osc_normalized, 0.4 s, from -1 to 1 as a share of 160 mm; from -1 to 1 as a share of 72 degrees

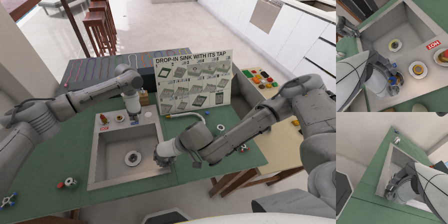R 367 -56 870, 0 0 -100, 21 98 0, 5, tips 17 39 134, 26 61 136, 7 61 135, -11 44 71. L 658 63 891, 42 6 -91, 90 12 42, 32, tips 14 -25 134, 26 -72 135, 6 -76 135, -11 -47 60. Base. Head -12 50. Camera 131 -17 1496, 63 -13 -77, -21 -98 0

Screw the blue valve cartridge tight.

[0.000, 0.000, 0.000, 0.000, 0.000, 0.000, 0.80, 0.000, 0.000, 0.000, 0.000, 0.000, 0.000, 0.000, 0.000, 0.000, 0.000, 0.000, 0.000, 0.000, -0.011, -0.002, 0.001, -0.001, 0.609, 0.37, 0.004, -0.006, 0.006, 0.000, -0.013, 0.006, 0.000, 0.000, 0.000, 0.000, 0.010, 0.047, 0.000, 0.000, 0.000, 0.000, 0.000]
